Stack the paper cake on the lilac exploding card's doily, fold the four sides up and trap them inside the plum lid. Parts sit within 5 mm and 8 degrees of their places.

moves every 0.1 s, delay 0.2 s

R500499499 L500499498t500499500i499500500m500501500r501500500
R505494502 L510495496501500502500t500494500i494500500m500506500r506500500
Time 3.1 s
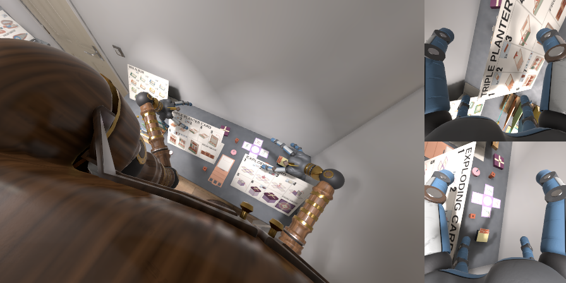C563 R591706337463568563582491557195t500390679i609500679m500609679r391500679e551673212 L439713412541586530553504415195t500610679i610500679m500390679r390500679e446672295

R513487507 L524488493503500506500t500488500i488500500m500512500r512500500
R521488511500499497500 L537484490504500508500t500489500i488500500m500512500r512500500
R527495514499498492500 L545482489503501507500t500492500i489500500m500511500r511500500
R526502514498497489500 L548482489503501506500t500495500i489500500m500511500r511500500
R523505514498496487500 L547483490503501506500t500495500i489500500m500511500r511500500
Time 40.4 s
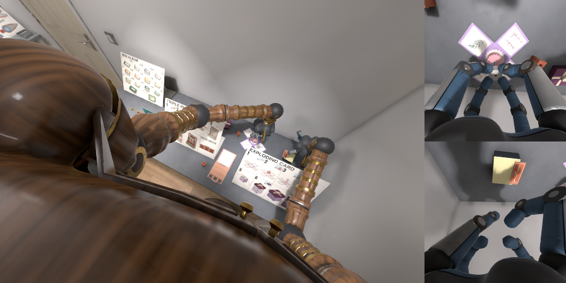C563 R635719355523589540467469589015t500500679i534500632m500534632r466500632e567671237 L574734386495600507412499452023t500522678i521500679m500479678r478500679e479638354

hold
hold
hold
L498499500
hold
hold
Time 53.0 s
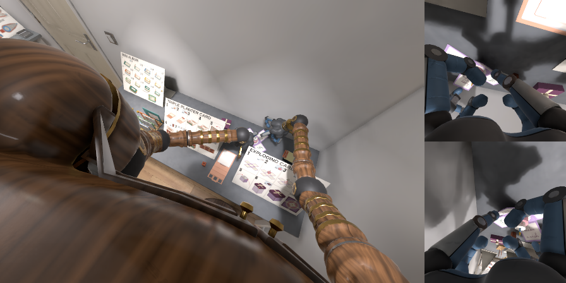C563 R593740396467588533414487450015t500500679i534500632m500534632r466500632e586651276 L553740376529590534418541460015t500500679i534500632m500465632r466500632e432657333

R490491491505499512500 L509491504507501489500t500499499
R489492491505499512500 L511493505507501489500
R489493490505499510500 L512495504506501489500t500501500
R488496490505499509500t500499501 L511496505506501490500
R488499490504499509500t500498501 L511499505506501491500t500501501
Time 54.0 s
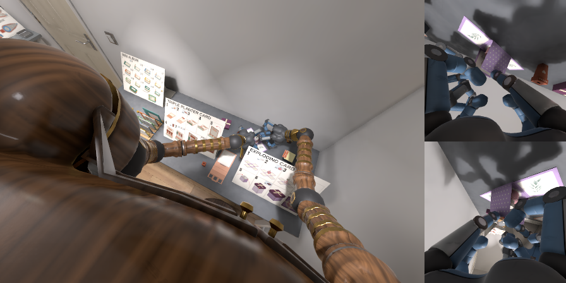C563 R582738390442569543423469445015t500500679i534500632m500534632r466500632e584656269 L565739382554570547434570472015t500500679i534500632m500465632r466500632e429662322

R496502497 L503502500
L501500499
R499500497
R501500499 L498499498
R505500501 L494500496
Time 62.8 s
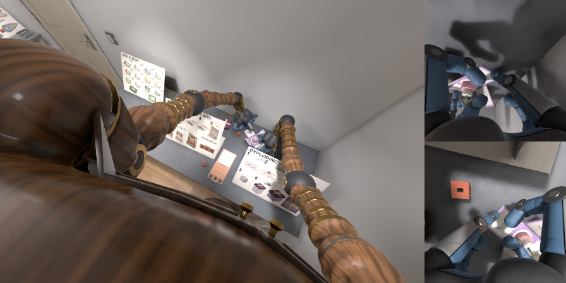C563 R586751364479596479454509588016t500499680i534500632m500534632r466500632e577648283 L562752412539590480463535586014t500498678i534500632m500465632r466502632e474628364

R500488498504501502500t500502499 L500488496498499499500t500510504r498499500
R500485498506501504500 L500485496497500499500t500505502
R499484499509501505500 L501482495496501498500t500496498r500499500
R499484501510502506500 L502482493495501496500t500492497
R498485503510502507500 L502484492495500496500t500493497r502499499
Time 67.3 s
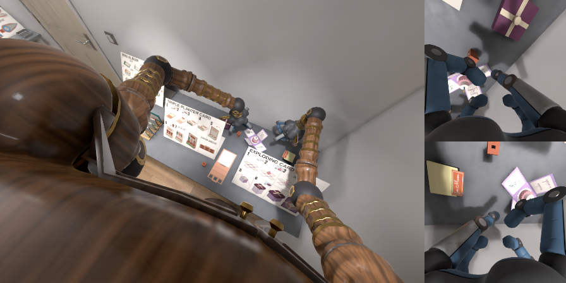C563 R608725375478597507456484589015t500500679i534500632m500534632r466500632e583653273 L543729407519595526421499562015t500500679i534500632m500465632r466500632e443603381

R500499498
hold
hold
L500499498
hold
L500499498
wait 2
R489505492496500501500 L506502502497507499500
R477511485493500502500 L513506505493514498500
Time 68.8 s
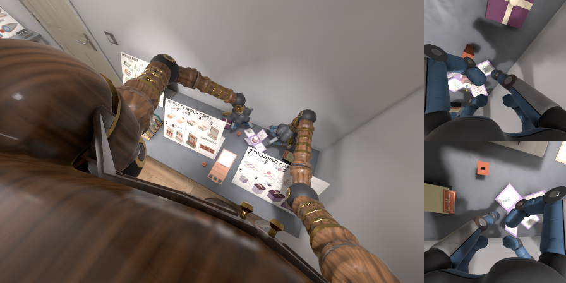C563 R596732367476597495456494590015t500500679i534500632m500534632r466500632e578656271 L552733411528596509438511578015t500500679i534500632m500465632r466500632e452604381

R485518489495500501500 L515518506494513494500
R489520492496499501500 L512521505495512494500
R495521496 L506524501e522535477
R499521498 L501522499e518525482
R500517498 L500518499500500500500e518514486
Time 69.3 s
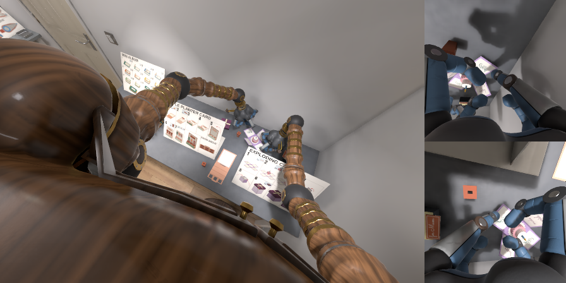C563 R587743361474596487455500589015t500500679i534500632m500534632r466500632e576656272 L560743414537592491460525588015t500500679i534500632m500465632r466499632e462621371

R501512499 L500512499
R501508499 L500508498
R500504499 L500504498r499501501
hold
Rt500499500
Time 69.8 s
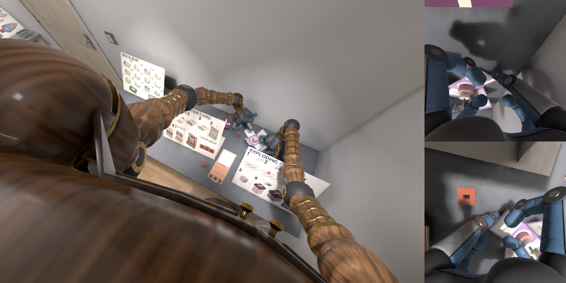C563 R587751362474596487455500589015t500500679i534500632m500534632r466500632e576654274 L560751414538592491460525588015t500500679i534500632m500465632r466499632e466625368

hold
hold
R498500502 L500500497
R496500505t500499501 L501499495t500502501r500501500
R495500506 L502499494
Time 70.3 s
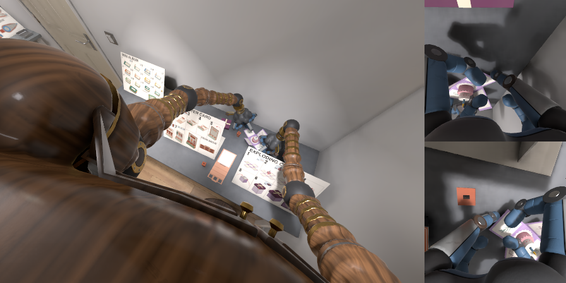C563 R587751362474596487455500589015t500500678i534500632m500534632r466500632e576654275 L560751415538592491460525588014t500499678i534500632m500465632r466500632e466626368

R496500506 L502500493t500502501
R496501505 L502500492r500499500
R497500503 L502499492t500502501
R498498501 L502497494
R499494500 L501493496
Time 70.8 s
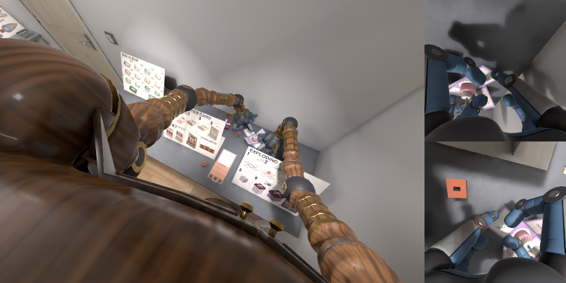C563 R585751366474596487455500589016t500499679i534500632m500534632r466500632e576651279 L561751412537592491460525588015t500500679i534500632m500465632r465500632e466625368

R500489499503501501500t500502499 L501488497499500499500
R500485499505501503500 L501484497497501498500
R499484499507501504500t500503498 L501483495495501497500t500498499
R498484501508501505500 L501484494494501497500
R499491500505501504500 L501490495496501498500t500497499
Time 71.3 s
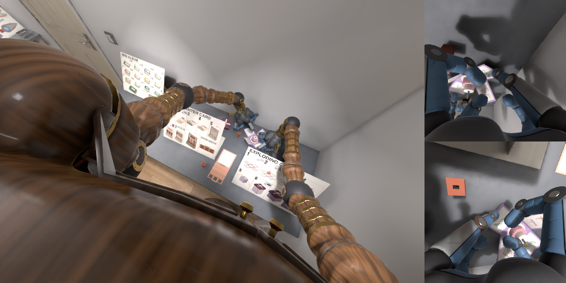C563 R585745366471595493456493590016t500499679i534500632m500534632r466500632e575656272 L562745411540591487461530587017t500502680i534500632m500465632r465500632e462624369

Lt500497498
R500499500501500500500t500502499
R500499500
Lt500498499
R500499499 L500498497499500499500
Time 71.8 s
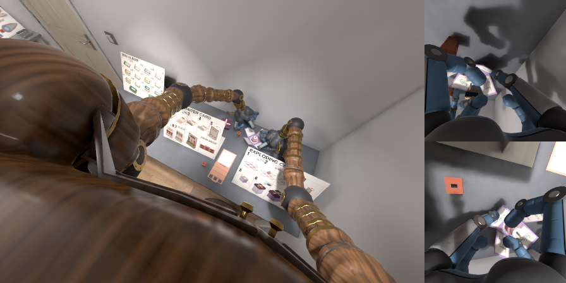C563 R584743367468595498457487589016t500499679i534500632m500534632r466500632e575657269 L562743410541590483462533586016t500501679i534500632m500465632r465500632e461624369

R499494501504501502500 L502494495497500498500
R498489504507501504500 L503489492495501497500
R497488505509502505500t500503498 L504487489494501496500
R496488507510502506500 L505488488494501496500t500498499
R495490508510502506500t500502499 L506490488493502496500e510501497
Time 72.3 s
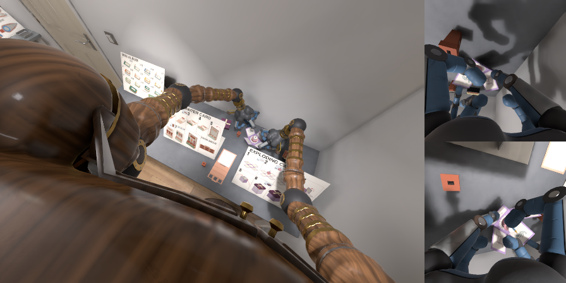C563 R583739369464593507459478589014t500501678i534500632m500534632r466500632e574659266 L563739408545586477464541584014t500499678i534500632m500465632r465500632e460625369

R494491509509501505500t500500501 L506491487493502496500t500500501
R494493510509501505500t500498501 L506492486494501497500t500501501
R494495511508502505500 L506494485494501497500
R494498510508502505500 L506497485495501496500t500501500
R494500510507501504500 L506499487495500497500
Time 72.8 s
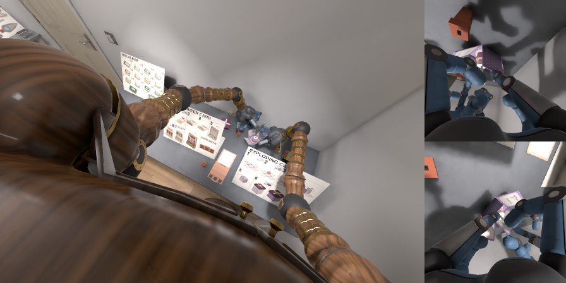C563 R580735376455586523465460584015t500500678i534500632m500534632r466500632e573661262 L567735401550580466470553579015t500499679i534500632m500465632r465500632e461626368

R497507506504501502500 L503506490497500498500
R500513503502501501500 L501513493
R499513502 L501513493
R498507504 L503507493
R498503503 L502503494
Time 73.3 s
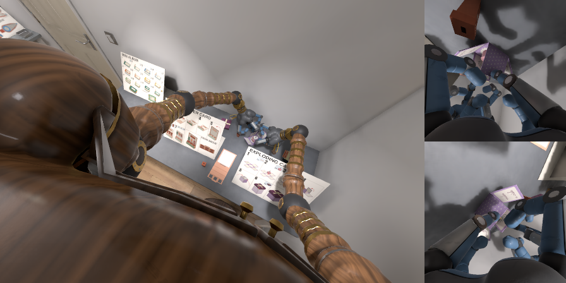C563 R578739380452583529468452582015t500500678i534500632m500534632r466500632e573661263 L569739396552576462472558577015t500500679i534500632m500465632r465500632e464631364

R499501501 L501500496
hold
hold
R502500494 L497499502
R504500490 L495499507
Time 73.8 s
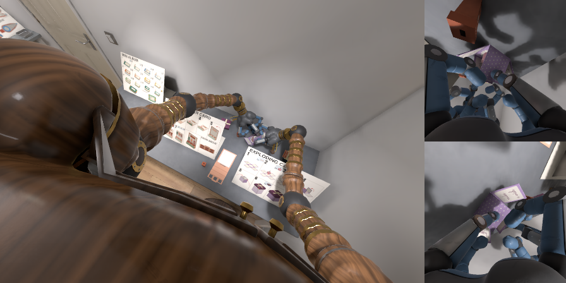C563 R578740381452583529468452582015t500500678i534500632m500534632r466500632e574660265 L569741395552576462472557577015t500500679i534500632m500465632r465500632e465631363

R506499487497499498500 L494499510502500502500
R507499485493498496500 L493499512505499504500
R507500484491498495500 L492499514507499504500e500491507
R507500483490498494500 L491499515507499504500e500490507
R507497483490498494500 L491496515507499504500e498490508
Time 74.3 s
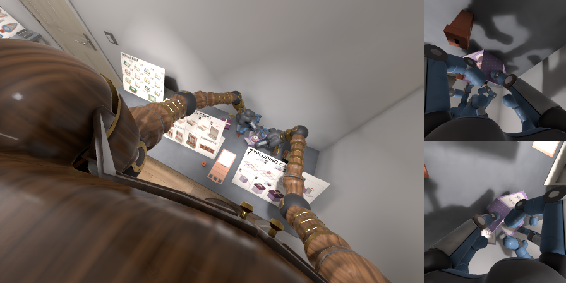C563 R581741374456587521464461585015t500500678i534500632m500534632r466500632e574661263 L566741402549581467469551580015t500500679i534500632m500465632r465500632e464629366

R507493485490499495500 L491493512507498505500e494489509
R508488492493499496500 L491485507508495507500e483482514
R509483499497499496500 L489480501508491508500e475473518
R513482503499500496500 L484480497509488508500e475469520
R519482506500500496500 L480484496509487509500e479473515
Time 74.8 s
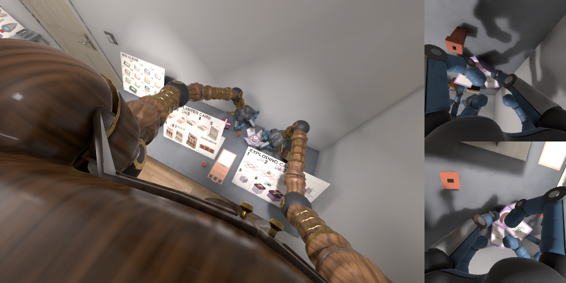C563 R586737369464593508460477588015t500500678i534500632m500534632r466500632e575660264 L560736408542589483457535583015t500500679i534500632m500465632r465500632e454619373

R524483508500500496500 L478488496509487509500e482482509
R527484509499500495500 L479490496509487508500
R527485509499500495500 L479492497510487507500
R526487508500501495500 L479493497510487507500
R523490506500501495500 L482494497510486506500
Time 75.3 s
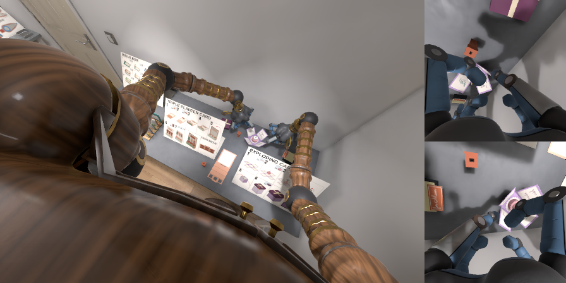C563 R599728374472596508458481589015t500500678i534500632m500534632r466500632e580655271 L548730408529595509434513574015t500500679i534500632m500465632r465500632e442607379

R520491506500500495500 L486495497511487505500
R512494503 L491497498508492503500
R504497500500500498500 L497499498503497501500
hold
hold
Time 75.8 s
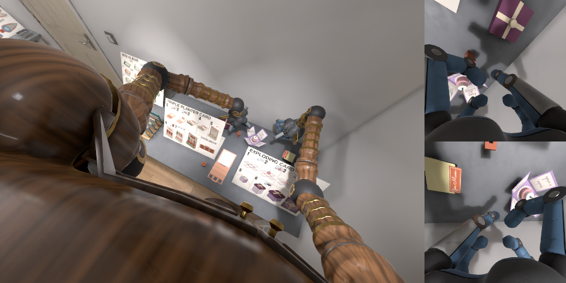C563 R608725377478597507457484589015t500500678i534500632m500534632r466500632e583652274 L541728408519594527421498562015t500500679i534500632m500465632r465500632e439608379

hold
Lt500513505i503500511m500497511r497500511
Lt500548512i521500534m500479534r479500534
Lt500575509i552500545m500448545r448500545
Lt500583496i565500531m500436531r436500531
Lt500561488i547500511m500454511
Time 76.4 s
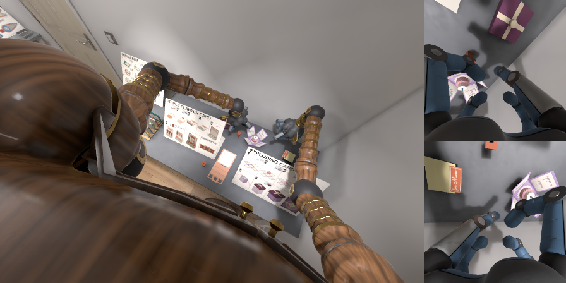C563 R607725377479597507457484589015t500500678i534500632m500534632r466500632e583652274 L541729408519594527421498562061t500533689i547500659m500453658r453500659e439608379

Li523500500m500478501r477500500
Lt500512495i511500499m500489499r489500499
Lt500504498i506500499
Lt500502499
L500499500500497499500t500488500i496500500m500504500r504500500
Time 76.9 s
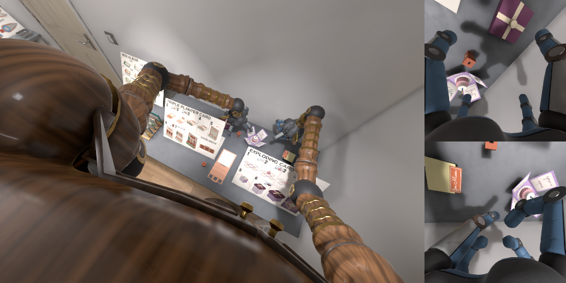C563 R607725377479597507457484589015t500500678i534500632m500534632r466500632e583652274 L541729408519594527421498562195t500609679i608500679m500392679r392500679e439608379

L497500503499490497500t500483500i490500500m500510500r511500500
L494501506499485495500t500488500i489500500m500511500r511500500e495511494
L492501509499483494500t500494499i490500499m500510499r510500499
L491501510499483494500t500497500i490500499m500510499r510500499
L490501510499483495500t500496500i489500500m500511500r510500500
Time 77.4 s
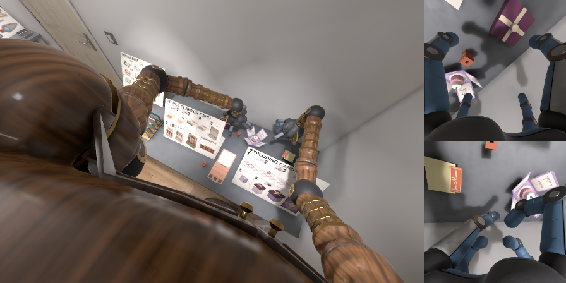C563 R607725377479597507457484589015t500500678i534500632m500534632r466500632e583652274 L540729411519594529412503548172t500594679i598500679m500402679r402500680e435612376

L489501510498483495500t500495500i488500500m500512500r512500500
L488501509498483495500t500494500i488500500m500512500r512500500
L488501508498483495500t500493500i488500500m500512500r511500500
L488501506498483495500t500492500i488500500m500512500r512500500
L488501506497483495500t500492500i488500500m500512500r512500500e494510492
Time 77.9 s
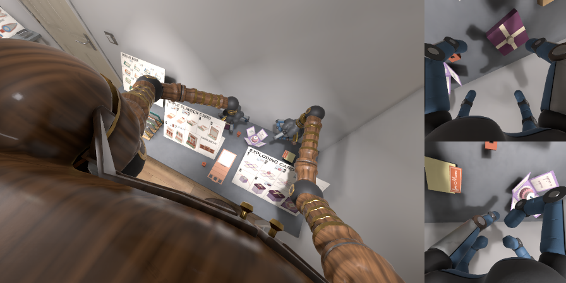C563 R607725377479597507457484589015t500500678i534500632m500534632r466500632e583652274 L534730417519593532402514516146t500586679i580500679m500420679r420500679e429620370

L488501505496483495500t500492500i488500500m500512500r512500500e495509493
L488501503496483496500t500491500i488500500m500512500r512500500e495511492
L487502502496483496500t500491500i488500500m500512500r512500500e496512491
L487505501496483497500t500489500i488500500m500512500r512500500e498511491
L489508500496483497500t500488500i488500500m500512500r512500500
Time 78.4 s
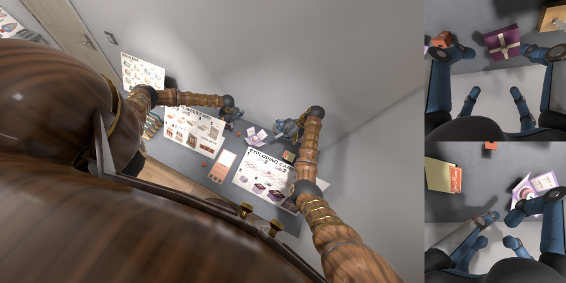C563 R608724377479597507457484589015t500500678i534500632m500534632r466500632e583652274 L527731420517594531404523482114t500572679i562500679m500439679r438500679e423625365

L492509499497486497500t500488500i488500500m500512500r512500500
L497504499499493499500t500488500i488500500m500512500r513500500
L499500498t500488500i488500500m500512500r513500500
L500499498500500500500t500488500i487500500m500512500r513500500
Lt500488500i488500500m500512500r512500500
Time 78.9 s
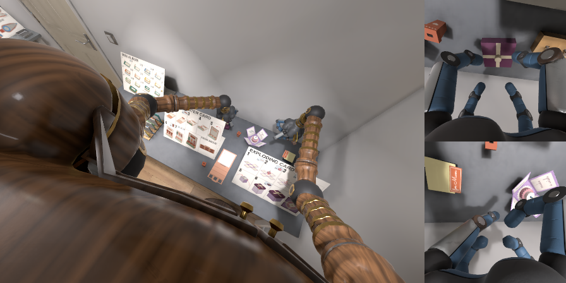C563 R608725377479597507457484589015t500500678i534500632m500534632r466500632e583652274 L522735421514595529412525459077t500553679i543500679m500457679r457500679e423630361

Rt500498501i501500501m500500501r500500502 Lt500488500i494500500m500506500r506500500
Rt500478508i507500517m500506517r493500518 L500498499t500488500i496500500m500504500r504500500
Rt500440513i530500541m500530541r470500541 Lt500499500i496500499m500504499r504500499
Rt500415505i560500543m500560543r440500543 Lt500499499i493500498m500506498r506500498
Rt500421493i565500525m500565525r435500525 Lt500499499m500505498
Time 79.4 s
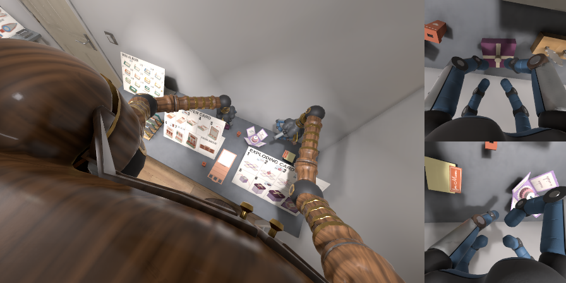C563 R608725377479597507457484589033t500485684i538500645m500538644r462500645e583652274 L522735421514595529412526459046t500534679i531500679m500469679r469500679e423630361

Rt500454489 Lt500497499
Rt500478491i519499498m500519498r481500498 Li499500499
Rt500491496
Rt500494498i502500499
Rt500500499m500500499r500500499 Li499500500m500501500r501500499
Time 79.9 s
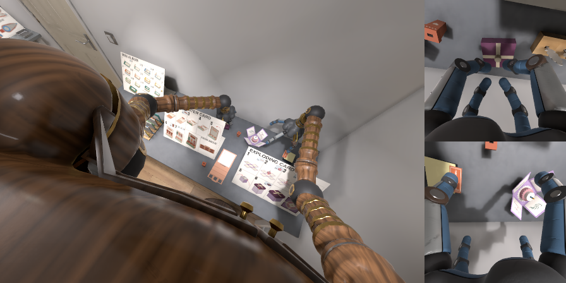C563 R608725377479597507457484589195t500393680i608500679m500608679r391500679e583652274 L522735421514595529412525459040t500533678i525500677m500474677r474500678e423630361

Rt500515500i494500500m500494500r506500500 L500500499497500502500t500496498i495500498m500506497r506500497
Rt500514500i489500500m500489500r511500500 L500501500491500505500t500497501i505500502m500496502r496500502
Rt500510500i489500500m500488500r512500500 L500503501487500507500
Rt500505500i489500500m500489500r511500500 L500505501486501507500t500502501m500494502r494500502
Rt500504500i489500500m500489500r511500500 L500509500487501506500t500499501m500497501
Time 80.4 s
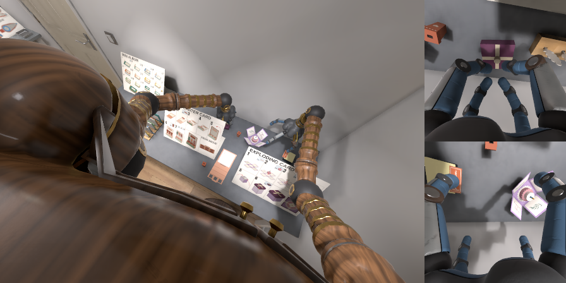C563 R608724377479598507457484589177t500403679i600500679m500600679r400500679e583652274 L522736421510597520411518458036t500531678i525500677m500475677r475500678e429627365

Rt500504500i489500500m500488500r511500500 L500514500489500505500t500500501i500499500m500500501r500501500
Rt500505500i489500500m500488500r511500500 L499516499492500504500t500495500i495500500m500505500r504500500
Rt500507500i489500500m500488500r511500500 L499515498t500494499e523502501
Rt500508500i489500500m500488500r511500500 L499510498t500494499i495500500m500506499r505500500
Rt500508500i489500500m500488500r511500500 L500503499t500495500i495500500m500505500r505500500
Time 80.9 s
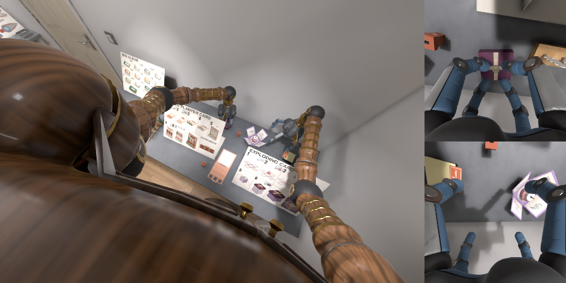C563 R607725377479597507457484589151t500411679i583500679m500582679r417500679e582653274 L521744421500600499410500457035t500528679i527500679m500473679r473500679e443627367

Rt500509500i489500500m500490500r511500500 Lt500496500i495500500m500505500r505500500
Rt500509500i495500500m500495500r505500500 L500499498t500496500i495500500m500505500r505500500
Rt500509500i495500500m500496500r505500500 Lt500496500i495500500m500505500r505500500
Rt500509500i496500500m500498500 Lt500496500i495500500m500505500r505500500
Rt500501500m500496500r504500500 Lt500496500i495500500m500505500r505500500
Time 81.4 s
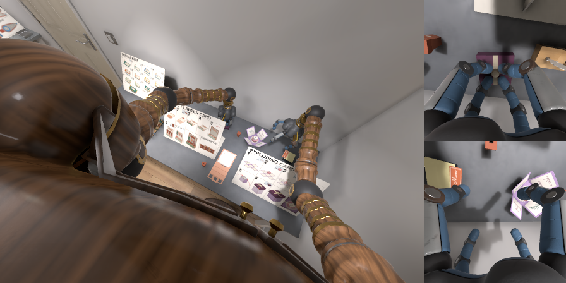C563 R607724377479597507457484589123t500425679i569500679m500568679r431500679e583652274 L521746421500600500410500457020t500520679i520500679m500481679r480500679e444627367

R501499498t500504499i491500499m500491499r510500499 Lt500496501i494500500m500506500r506500500
Rt500501500i499500500m500499500r501500500 Lt500498500i499500499m500501499r501500499
Rt500505499i496500499m500497499r503500499 Lt500498498i495500497m500505497r506500497
Rt500502500i503500500m500505500r496500500 Lt500495496i490500494m500510494r510500494
Ri503500500 Lt500493495i487500492m500513492r513500492
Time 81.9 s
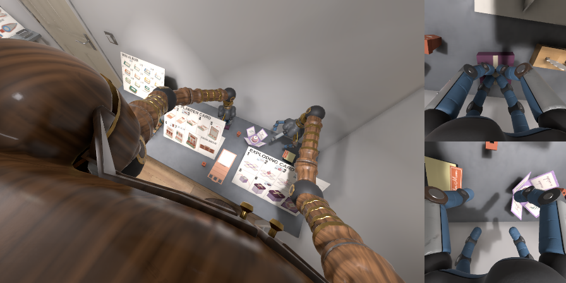C563 R608724377479597507457484589110t500432679i562500679m500561679r438500679e583652274 L521745421500600500410500457012t500517680i516500680m500485680r484500680e444627368

R500500499t500498500i505500500m500506500r495500500 L501497498i487500493m500512493r512500493
R500502498m500503500 L503488497
R500505497t500499500 L506480494501499499500i488499494
R500506497 L512478489505494496500
R499506498 L517481485508490493500
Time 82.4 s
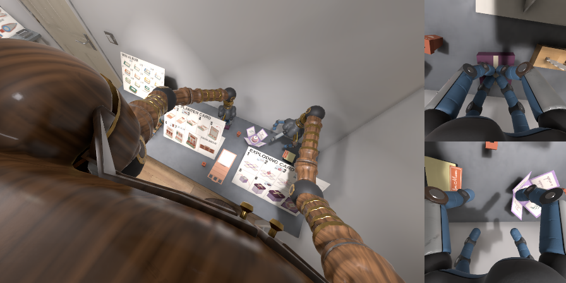C563 R608725376479597507457484589115t500432678i567500679m500567678r433500679e583653274 L522743420500600500410501456010t500516678i515501679m500486678r485500679e441626368

R499507498 L518485483508489492500e484507492
R499507497500501500500 L518488483507488491500e486510490
R500507498 L518491483506487489500e487514486
R500507498 L517492483504487488500
R499507498 L515491484500488488500
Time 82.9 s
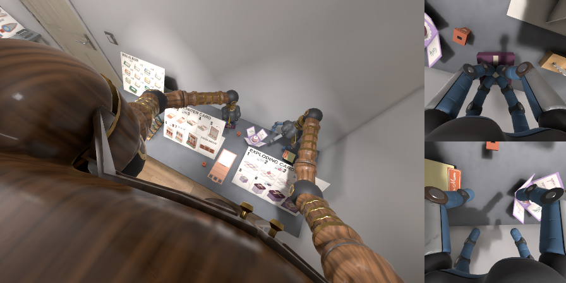C563 R607730376479597507458484589115t500432678i567500679m500567678r433500679e583653274 L532734413513598515422519441010t500516678i515501679m500486678r485500679e430631363

R498508497 L514492484497488488500
R498506498 L512493485494489488500
R499506499 L511493486491490488500
R499506499 L509494488489491489500
R499506498 L508495488487493490500
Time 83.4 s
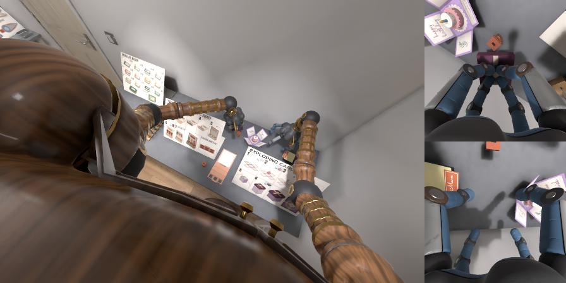C563 R607734376479597507458484589115t500432678i567500679m500567678r433500679e582653274 L540730405531594515444531424010t500516678i515501679m500486678r485500679e424640352

R499506498 L507495490486493491500e502504497
R498505499 L507496490486494492500
R498505499 L506498491485495493500
R499505498 L506500491484495493500
R499505498 L507502492484495493500
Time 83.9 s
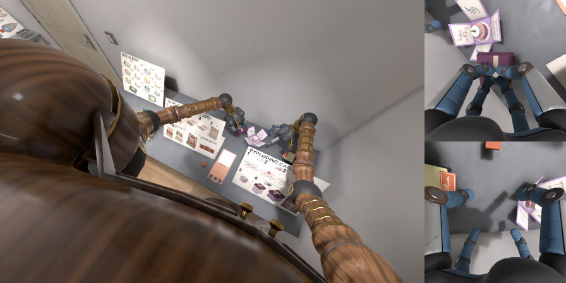C563 R606738376479597507458484589115t500432678i567500679m500567678r433500679e582652275 L545728399546589497460518410010t500516678i515501679m500486678r485500679e424644349

R498503499 L507504494486496494500
R499501499 L504503496492498497500
L502500497498499499500
Li487499492m499511494
R500499498
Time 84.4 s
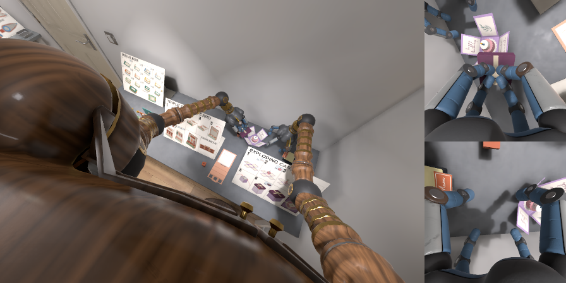C563 R605740376479597507458484589115t500432678i567500679m500567678r433500679e582652275 L548729396555582481467500406010t500516678i515501679m501486678r485500678e429646347

R500501498t500501500i499500500m500499500r501500500 L501501498
R499505499i500500501m500500501 L505507497499499500500
R499509500 L508512496498498501500
R499509500 L508513495r509500495
R499506499500499501500t500503500i497500499m500497499r502500500 L508509496i490500495r509500495e510500503
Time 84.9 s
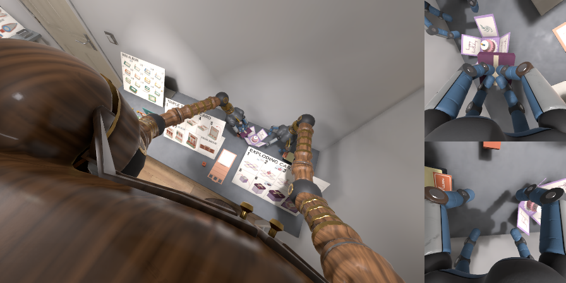C563 R605742377479597507458484589114t500433679i567500679m500567679r433500679e582652276 L549731396555581481468499405010t500516678i516500679m501486678r486500677e431647348

R496501500501499502500i495500499m500495499r505500500 L508500496e507498504
R492498501502500504500i497500500m500497500r502500500 L508493495t500502503i503499503m500499502r497499503e506497504
R490497502502500505500i498500500m500498500r502500500 L508491495t500500503i500499503m500501502r500499503e506497504
R490498502502500505500t500505499i493500499m500493499r507500499 L508492496t500498502i498499502m500503501e506497504
R491499503502500505500t500505500i496500500m500496500r505500500 L508493497t500495500i495500500m500506499r505500500e506498504
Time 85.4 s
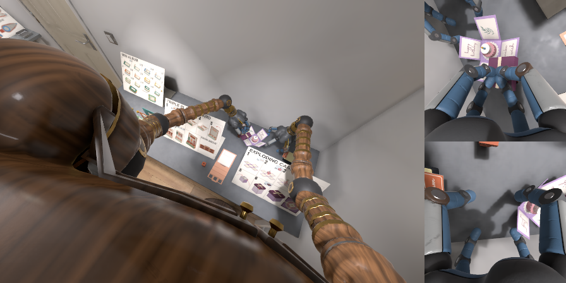C563 R602744377474596508458481589108t500436679i564500679m500564679r436500679e582651277 L553733394554582481469498405007t500515678i512500678m500488679r488500678e433646348

R492500502502500505500i495500500m500496500r504500500 L507494497t500494499i494500499m500507499r506500499e506498504
R496500501t500504501m500497501r503500501 Lt500493499r506500499e505498503
Rt500502500i497500500m500497500r503500500 Lt500495497i493500496m500507496r506500497
Rt500505499i492500499m500492499r509500499 Lt500493496i490500495m500510494r509500495
Rt500502500i498500500m500498500r502500500 Lt500493496m500511494r509500495
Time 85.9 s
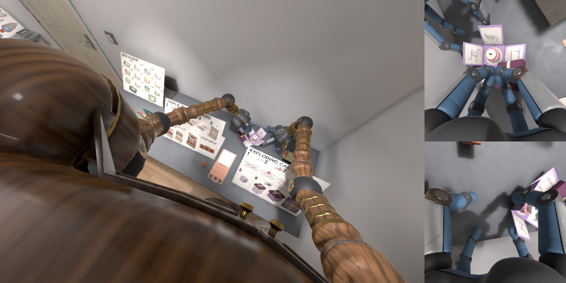C563 R598744379468594511460476588096t500442679i557500678m500557679r443500679e582650278 L556730393554582481469498405004t500512681i511500681m500488682r489500681e434646349

R501499498i499500501m500499501r501500501 L496493502501501500500t500493497r509500496
R504499498t500503501i497500501m500497501r503500501 L489485507502503501500m500510495
R507498497t500504500m500495500 L483482512504506502500t500501499i499501498m500502498r501500498
R510496495t500505500i496500500 L479485515507510502500t500526503i526501503m499475502r474501503
R510488495t500503499i496500499m500496499r504500499 L479489516508513502500t500549500i548501500m499452500r452501500
